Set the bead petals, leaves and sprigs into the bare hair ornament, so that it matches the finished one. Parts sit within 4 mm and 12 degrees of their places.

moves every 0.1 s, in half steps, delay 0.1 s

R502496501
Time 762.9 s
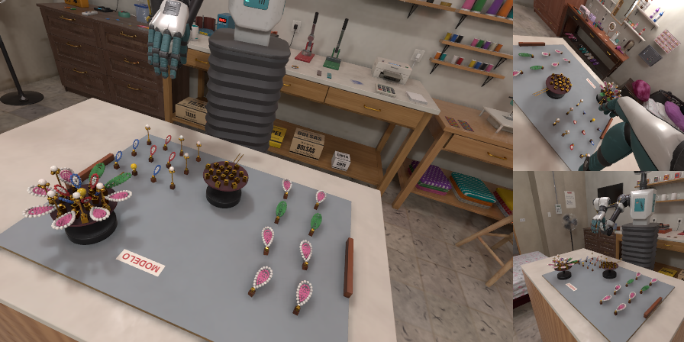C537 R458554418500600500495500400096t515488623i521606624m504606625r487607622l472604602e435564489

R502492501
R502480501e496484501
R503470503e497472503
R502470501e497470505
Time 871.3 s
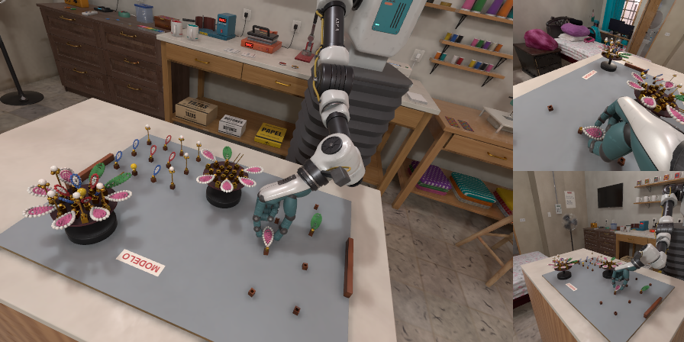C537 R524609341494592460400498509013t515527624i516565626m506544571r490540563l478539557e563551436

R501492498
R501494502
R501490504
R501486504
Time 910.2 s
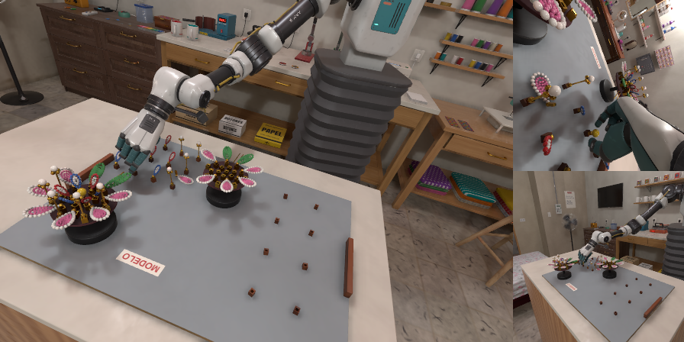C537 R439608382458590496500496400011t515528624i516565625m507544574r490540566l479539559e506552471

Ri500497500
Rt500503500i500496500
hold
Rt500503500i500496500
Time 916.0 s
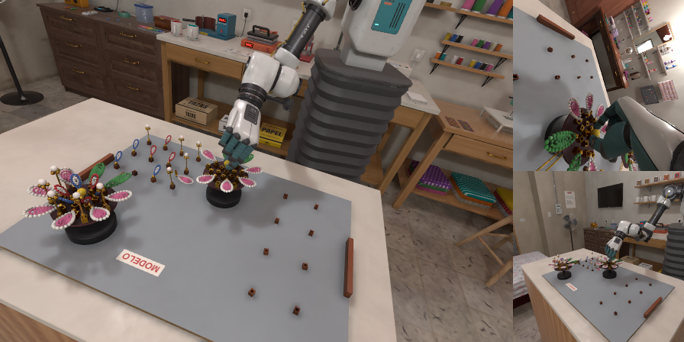C537 R498589373459590487521495402004t515533624i516560625m507544571r490540563l478539557e527568476

hold
hold
hold
R502496499
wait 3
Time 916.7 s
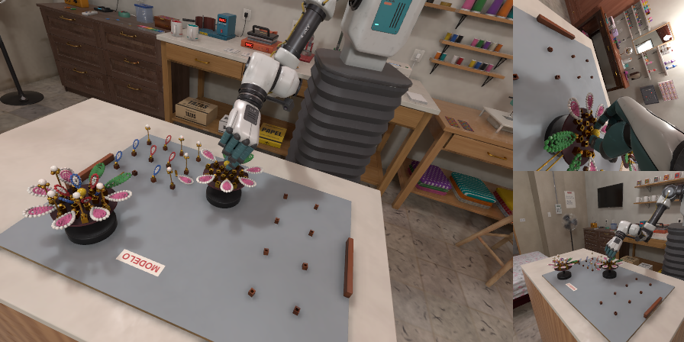C537 R498589372459590487521495402004t515533624i516560625m507544571r490540563l478539557e527568476

R502500499
hold
R502502501
R502502501
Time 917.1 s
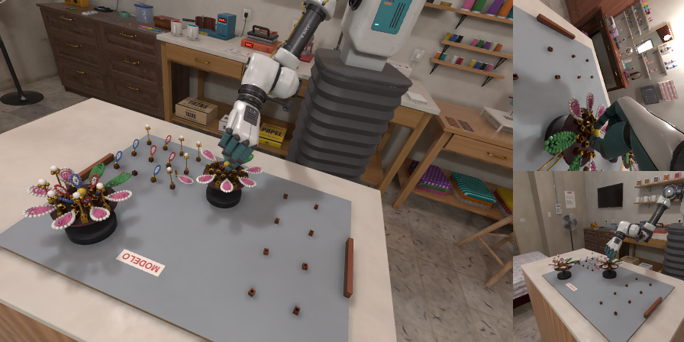C537 R498589372459590487521495402004t515533624i516560625m507544571r490540563l478539557e528568476

R502502501
R502500501
hold
hold
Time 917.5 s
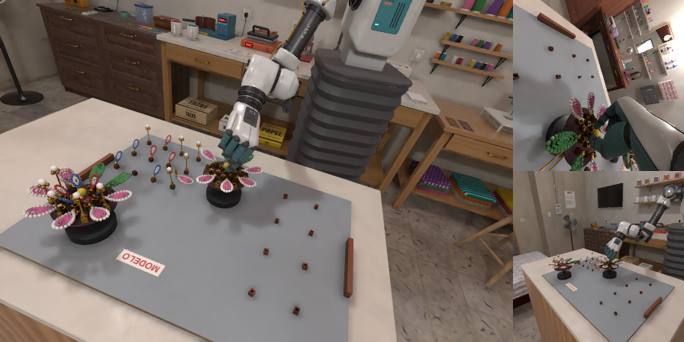C537 R498590372459590487521495402004t515533624i516560625m507544571r490540563l478539557e528569476

hold
Rt500501500i500499500
Rt500499500i500499500
Rt500498500i500502500
Rt500497500i500503500
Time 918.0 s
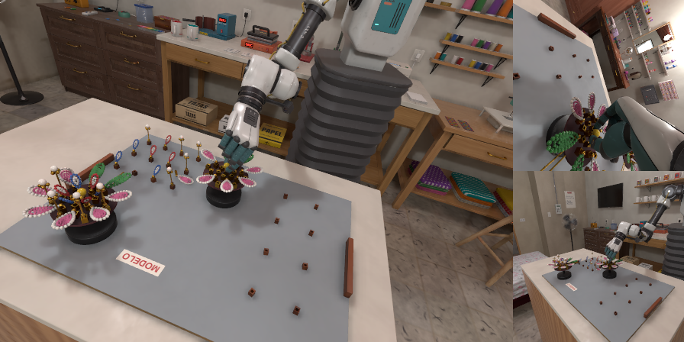C537 R498590372459590487521495402005t515532624i516560626m507544571r490540563l478539557e528569476

hold
Rt500499500i499503500m500500501r500500501l500500501
R502496499500502500500m500500502r500500502l500500502
R501492502499504498500
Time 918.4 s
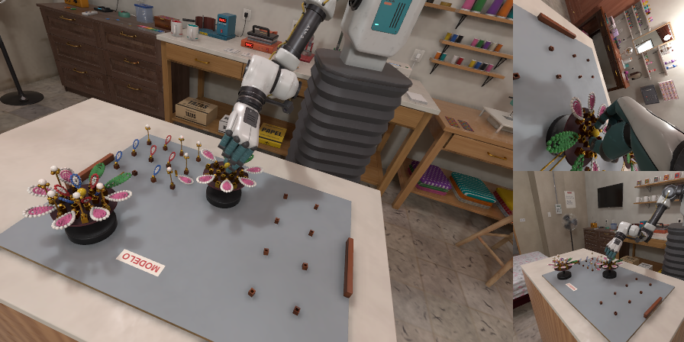C537 R498590372459590487521495402009t515530624i516563626m507544571r490540563l478539557e528569476

R495486504501508496500i500501500m500500502r500500502
R486478508500516494500l501500501
R478470512502526491500t500497501i500503500r500500501
R475470515501532487500m499500501r500500501
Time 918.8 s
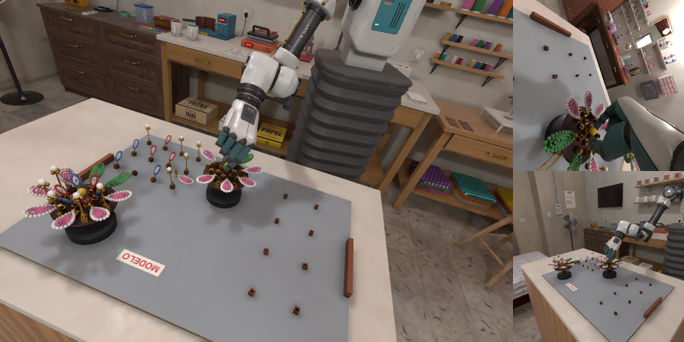C537 R495588373462592490512494401009t515530624i515564626m507544573r490540565l479539559e526567475

R471474514500534485500
R469484517500534485500t500499500
R469492517500534485500
R469496517498534486500
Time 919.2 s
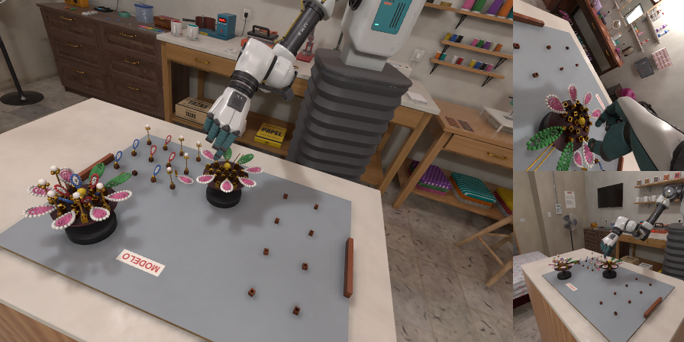C537 R489584377471596499487495401013t515527625i515566626m506544574r490540566l479539559e521565475

R469496517497534488500
R470496519497536488500
R470496519496536486500
R470494519494536487500
